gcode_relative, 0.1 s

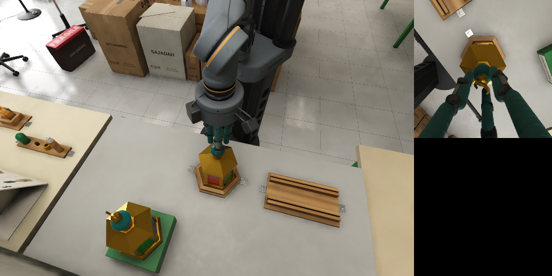R 442 313 214, -1 1 -100, 73 69 0, 35. Base. Camera 681 537 718, -37 -42 -83, -73 69 -2

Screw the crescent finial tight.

G91 G1 X-0.3 Y0.2 Z0.0 A0.1 B-0.1 C11.7 S35.3
